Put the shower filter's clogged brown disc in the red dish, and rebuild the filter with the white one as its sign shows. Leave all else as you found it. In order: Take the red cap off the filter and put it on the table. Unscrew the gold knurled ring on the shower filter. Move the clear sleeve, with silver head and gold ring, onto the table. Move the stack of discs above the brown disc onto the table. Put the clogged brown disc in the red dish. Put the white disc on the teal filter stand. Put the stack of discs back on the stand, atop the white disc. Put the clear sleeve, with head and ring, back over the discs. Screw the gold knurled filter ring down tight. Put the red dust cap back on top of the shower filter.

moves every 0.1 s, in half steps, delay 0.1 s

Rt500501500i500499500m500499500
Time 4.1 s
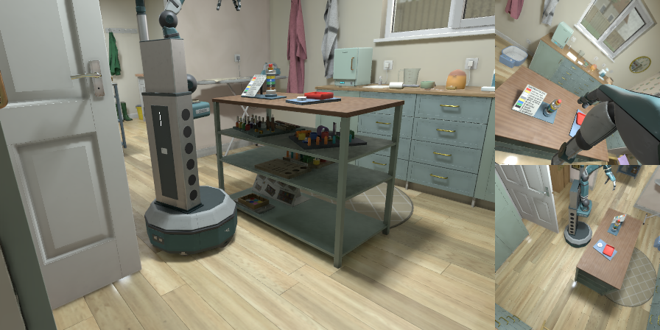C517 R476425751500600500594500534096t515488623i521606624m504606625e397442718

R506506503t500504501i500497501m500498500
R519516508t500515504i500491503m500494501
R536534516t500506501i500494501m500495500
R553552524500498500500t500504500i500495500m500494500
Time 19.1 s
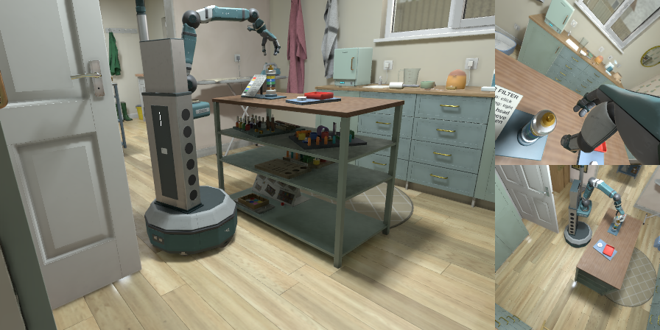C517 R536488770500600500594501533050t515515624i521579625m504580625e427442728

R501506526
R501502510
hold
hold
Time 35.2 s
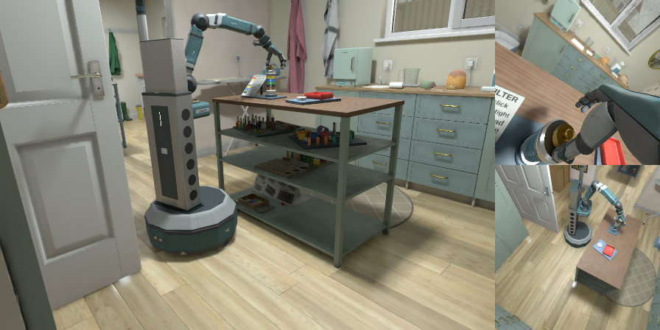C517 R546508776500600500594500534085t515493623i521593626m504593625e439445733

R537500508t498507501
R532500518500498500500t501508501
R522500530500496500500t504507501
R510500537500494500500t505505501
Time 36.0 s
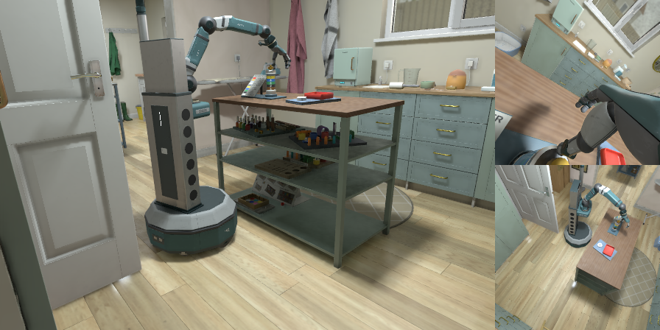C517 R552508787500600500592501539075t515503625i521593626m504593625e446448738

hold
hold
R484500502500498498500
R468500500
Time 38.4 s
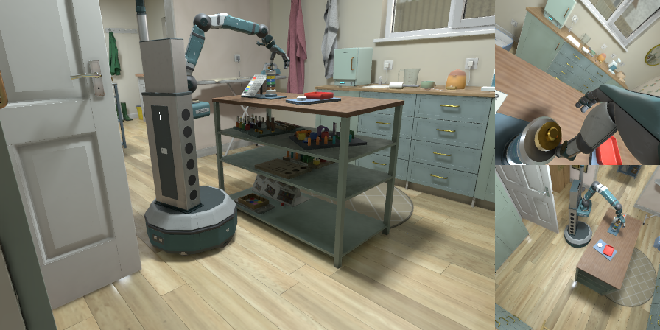C517 R549508773500600500595500532078t515500624i521593626m504593625e440445733

R465498512500496500500
R466498516500494500500
R462500519500494502500
R468506516500494502500
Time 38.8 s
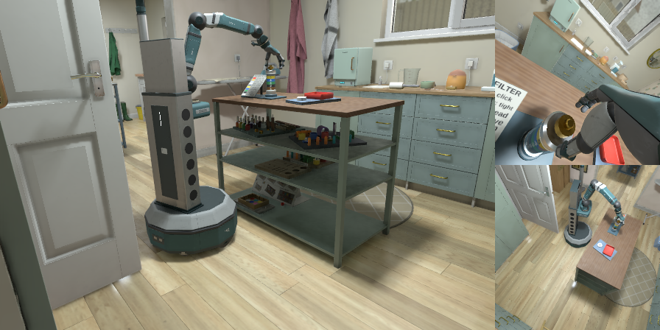C517 R541508775501600500594499535078t515500624i521593626m504593625e434443731

R481514510
R491528507500498500500
R496538502t500503500i500497500m501498501
R500542502t500505500i500498500m501498500
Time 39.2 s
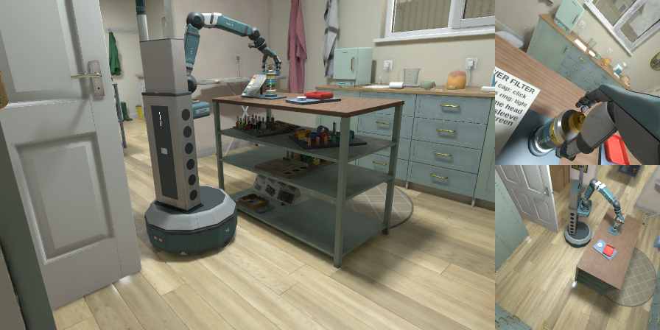C517 R537512777500600500593500537078t515500624i521593626m504593625e431443731

R500536500t500502500i500498500m500498500
R500520500t500505500i500498500m500498500
R500508500t500499500i500499500m499500500
Rt500499500
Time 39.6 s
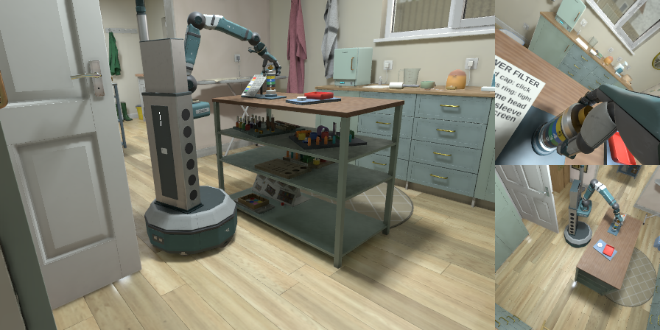C517 R537518777500600500593500537071t515505624i521590626m504590625e432443731

R500500500t500505500i500496500m500495500
Rt500505500
hold
Rt500499500i500496500m500495500
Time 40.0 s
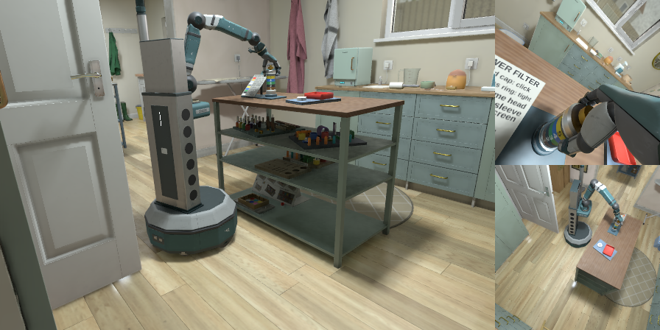C517 R537518777500600500593500537064t515508624i521587626m504586625e432443731

Ri500496500m500495500
Rm500495500
Ri500496500m500501500
Ri500496500m500501500
Ri500496500
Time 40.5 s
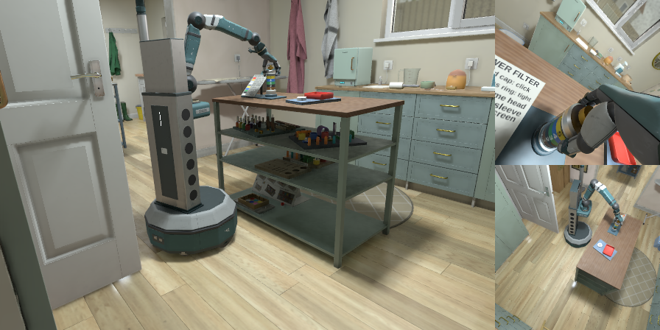C517 R537518777500600500593500537062t515506624i521582626m504583625e432443731

Rt500504500i500499500m500498500
Rt500511500i500495499m500495499
Rt501517499i500491499m500494499
Rt501517499m500495499
R500494500t501517499i500489499m500494499
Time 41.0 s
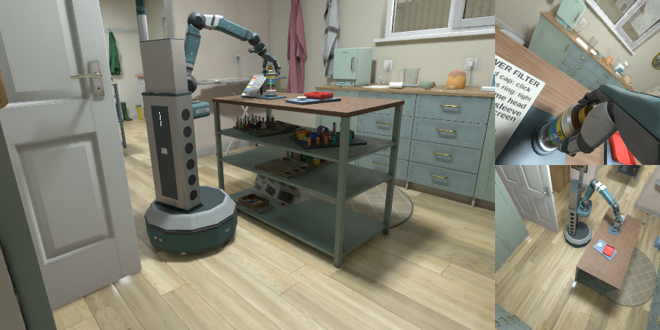C517 R537518777500600500593500537058t515508624i521581625m504581625e432443731

R500488500m500493499
R500482500
R500484500
R500488500
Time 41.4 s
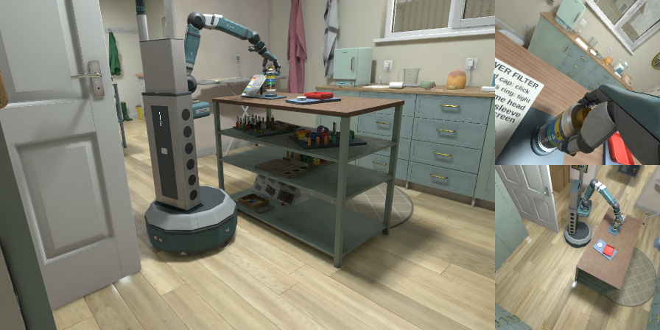C517 R537516777500600500593500537058t515508624i521580625m504581625e432443731

hold
hold
R500496500
R500494500
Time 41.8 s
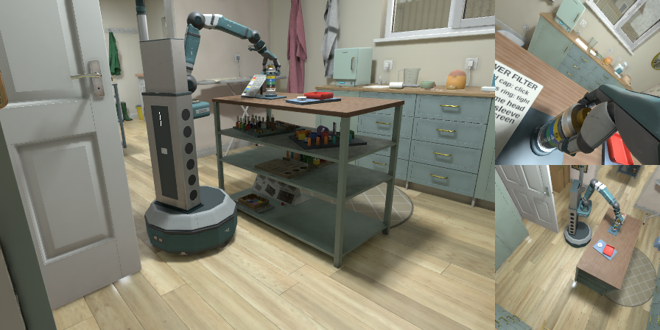C517 R537515777500600500593500537058t515508625i521580625m504581625e432443731

R500484500
R500468500
R500448500
R498434500
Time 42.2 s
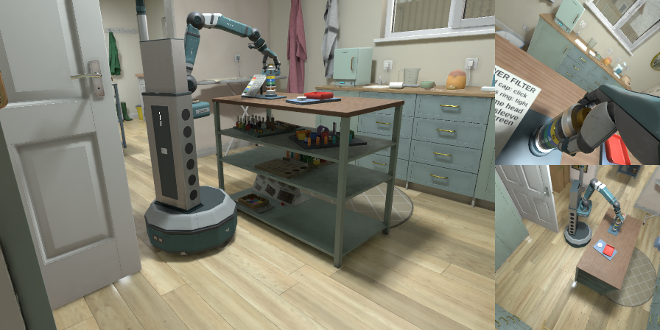C517 R537511777500600500593500537058t515508625i521580625m504581625e431443731

R498424500
R500422500
R500422500
R500422500
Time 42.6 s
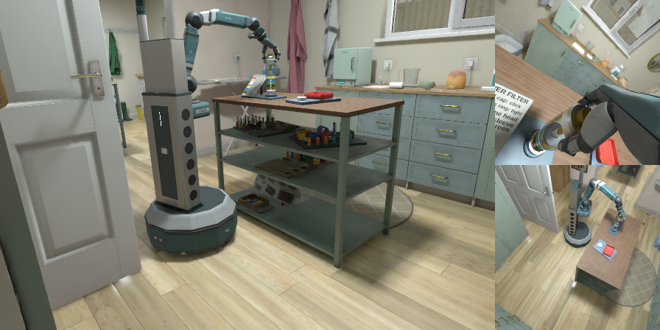C517 R537494777500600500593500537058t515508625i521580625m504581625e429442730

R500422500
R502426500
R506440497
R514456496500502500500
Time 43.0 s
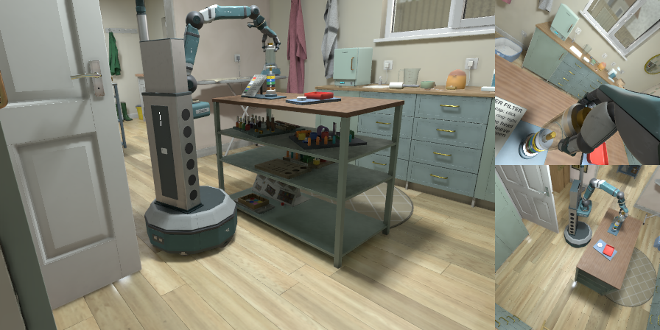C517 R537479777500600500593500537058t515508625i521580625m504581625e431443731

R532470496500504500500
R554480494500506500500
R577494489500506500500
R589504485500508500500
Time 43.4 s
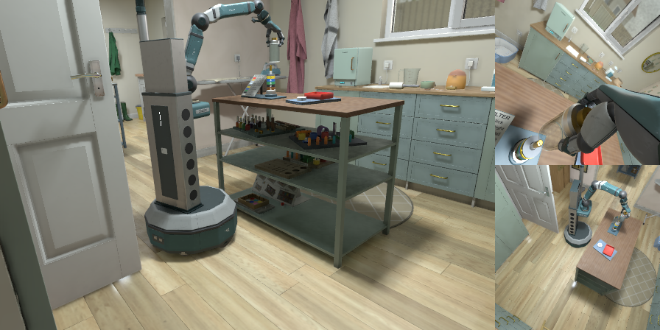C517 R548475776500600500594500534058t515508625i521580625m504581625e441446734

R589520485500508500500
R579536487500506500500
R567556490500504498500
R557576491500504498500
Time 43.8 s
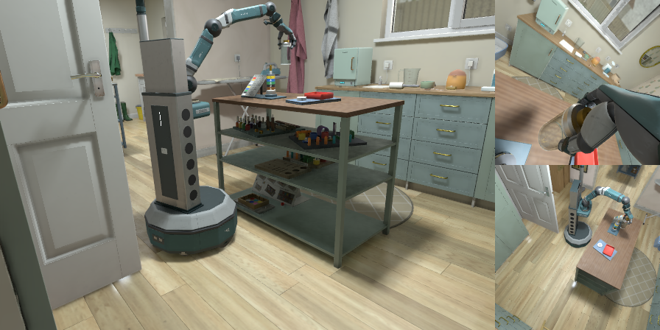C517 R563480774499600500595501530058t515508625i521580625m504581625e454452737

R549590490500504498500
R543598491
R539600493500504500500
R538600494
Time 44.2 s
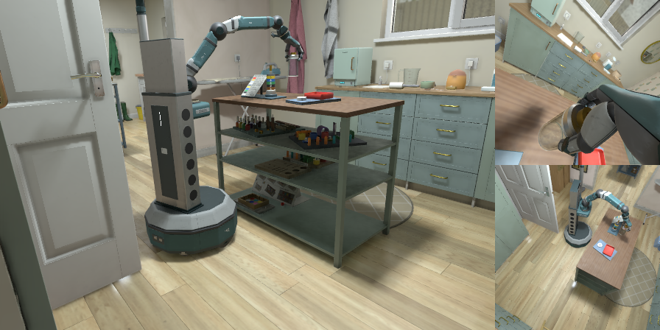C517 R573500773500600500596500528058t515508625i521580625m504581625e461456737

R536600494
R532598494500502498500
R520586496
R508570497
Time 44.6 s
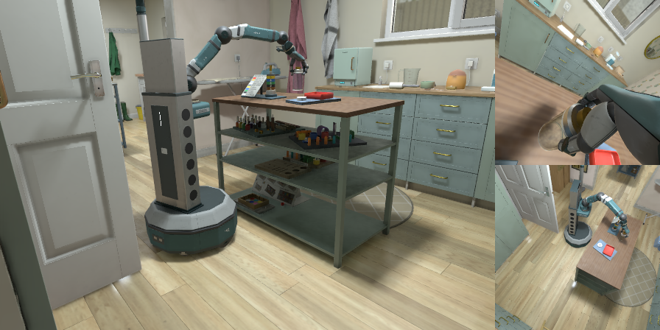C517 R580521772500600500597500526058t515508625i521580625m504581625e467462738

R500548500
R498530500t500513499i499492499m501496499
R500514500t500504500i500497500m500498500
Rt500499500i500501500m500501500
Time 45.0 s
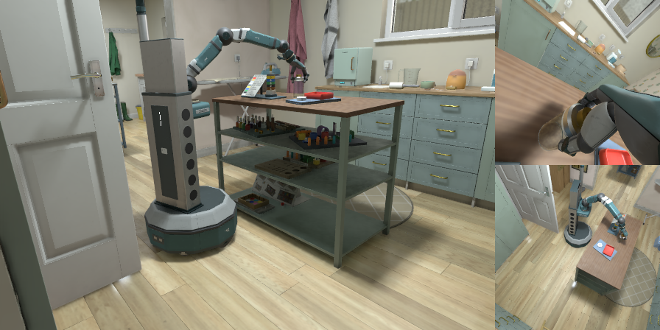C517 R581531772500600500597500526058t515508624i521580625m504581625e469463739

Rt500497500i500503500m500503500
Rt500495500i500505500m500505500
Rt500489500i500516500m500514500
Rt500491500i500513500m500512500
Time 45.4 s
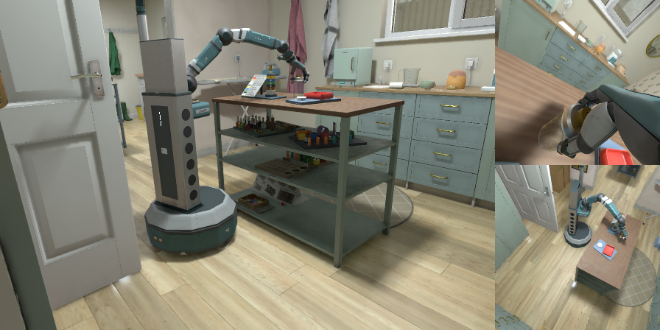C517 R581531772500600500597500526066t515503624i521584626m504585625e469463739

Rt500497500i500508500
hold
hold
R500484500
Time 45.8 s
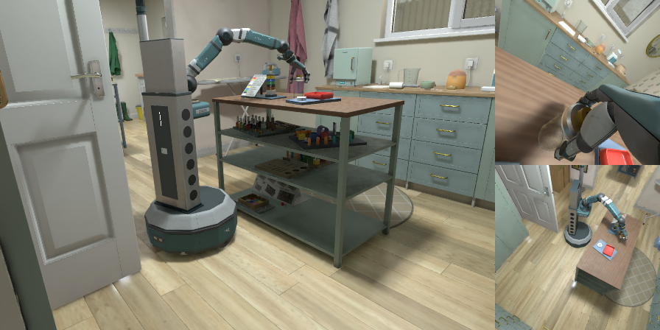C517 R581531772500600500597500526082t515498625i521595626m504595625e469463739

R498462500
R496438500
R494420503498496498500t500504500i500497500m500496500
R480416504492486497500
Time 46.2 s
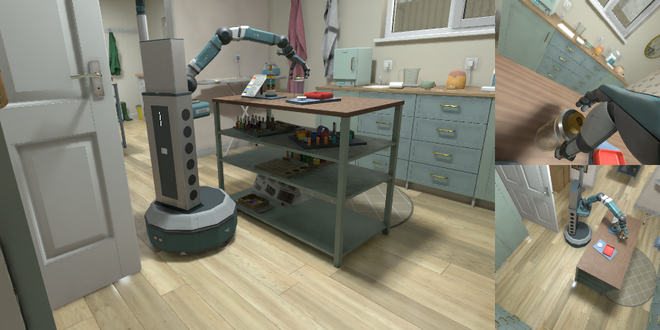C517 R580519772501600499596500527081t515499625i521595626m504595625e468462738

R464418506485476496500i500497500
R455422509481470494500i500501500m500499500
R451428510481468492500t500506500i500497500m500498500
R443442511481468492500t500502500i500499500m500499500
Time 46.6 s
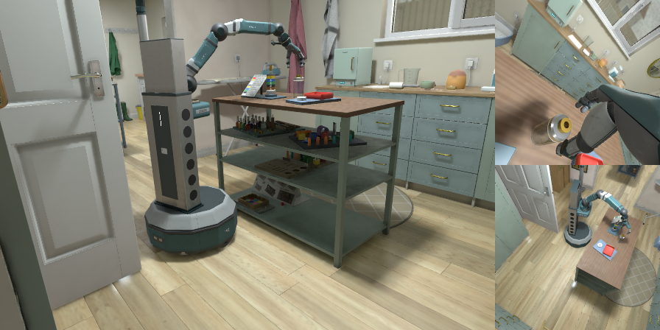C517 R573505773505599490591499542075t516502625i521593626m504592625e462457738

R433454512483468492500t500508500i500495500m500497500
R421468513483470490500t499497500i500500499m500501500
R413482514485468490500m500501500
R405494515484468488500
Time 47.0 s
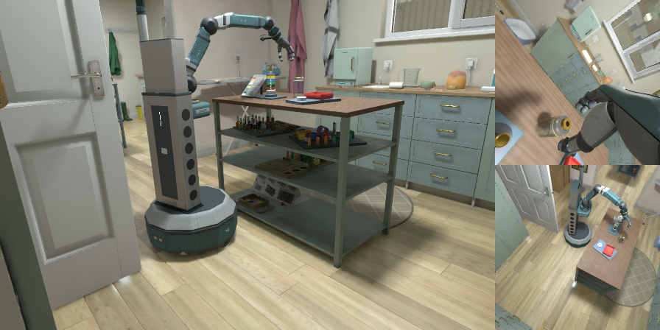C517 R559496775516597480579500562069t515506625i521590625m504590625e449449736

R403502515486470488500i500501500
R411510513489474489500
R429520510491480493500
R457538509494486497500
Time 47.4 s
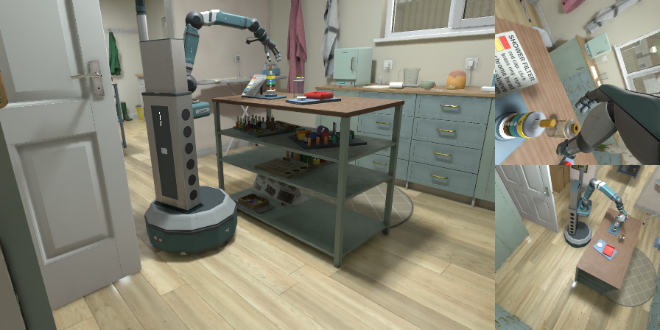C517 R541497777530592476564499577073t515503625i521591625m504591625e430442731

R477558507498492498500
R490574503
R496586502
R500592502
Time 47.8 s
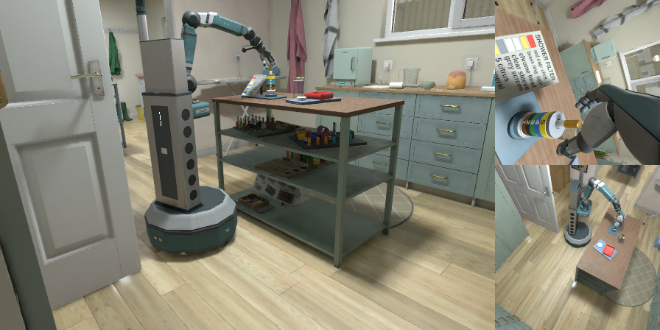C517 R536512777533591475560500580073t515503625i521591625m504591625e426442730

R500590500
R500584500500500500500
R500574500t500503500i500494500m500495500
R500556500
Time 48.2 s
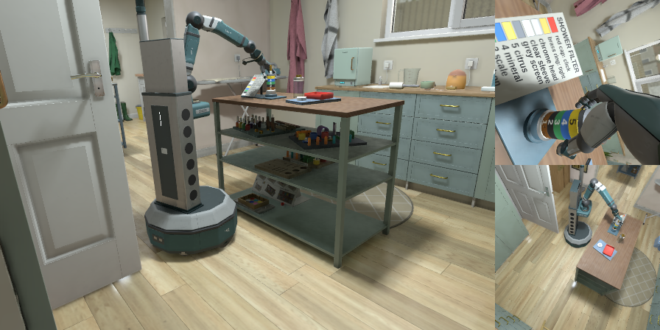C517 R536528777532591475560500580073t515503625i521591625m504591625e430443732

R500536500t500503500i500494500m500495500
Rt500503500m500497500
R500504500t500503500
Rt500503500
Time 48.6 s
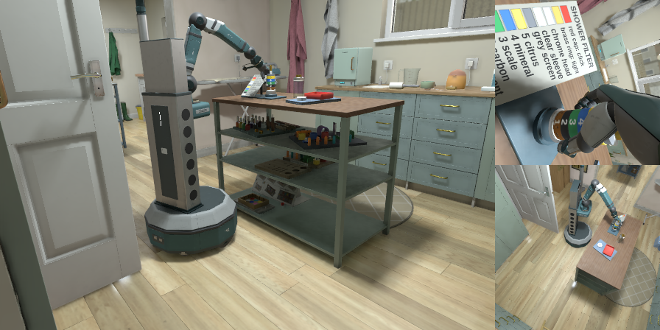C517 R536534777533591475560500580063t515507625i521585625m504585625e434443733

Rt500501500i500498500m500499500
Rt500503500i500495500m500495500
Rt500504500i500495500
Ri500495500m500495500
Rt500504500i500495500m500495500
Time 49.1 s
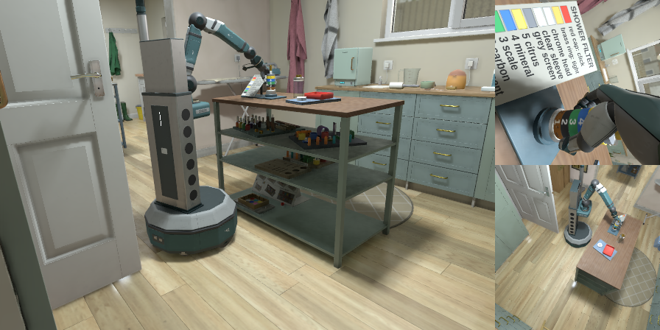C517 R536534777533591475560500580054t515511625i521579625m504580625e434443733

Rt500504500i500495500m500495500
Rt500504500i500499500m500495500
Rt500499500i500501500m500498500
Rt500505500i500497500
Rt501512498i500492499m500497499
Rt501517498i500489499m500495499
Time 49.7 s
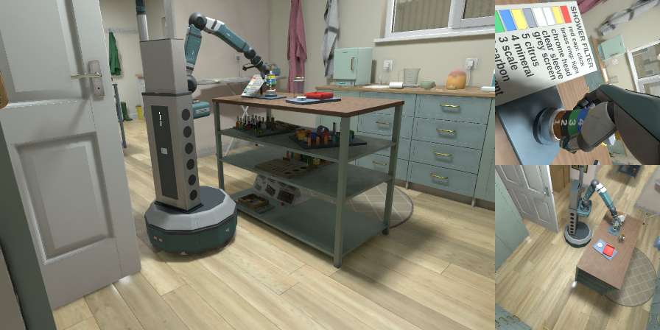C517 R536534777533591475560500580049t515513625i521577625m504577626e434443733

R500498500
R500490502t501517497i500488498m500493498
R500478502
R500456500
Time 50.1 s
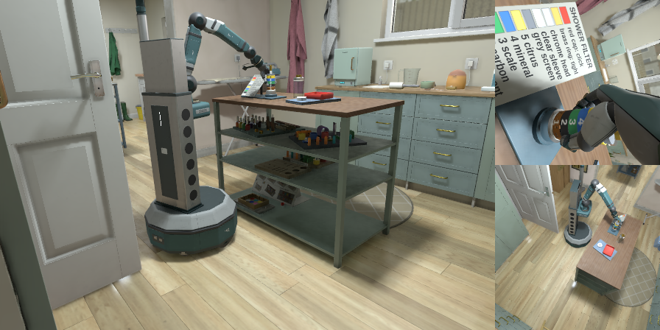C517 R536533778532591475560500580046t515514624i521576625m504576625e433443733

R500440500i499489498
R500430500
R500426500
R500426498
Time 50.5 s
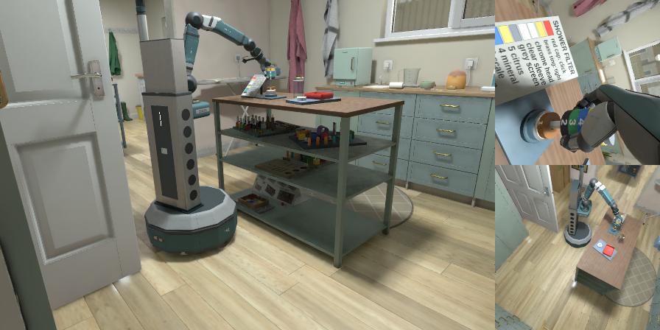C517 R536521778533591475560500580046t515514624i521575625m504576625e429442731

R500426498
R500426500
R500428500
R500440500
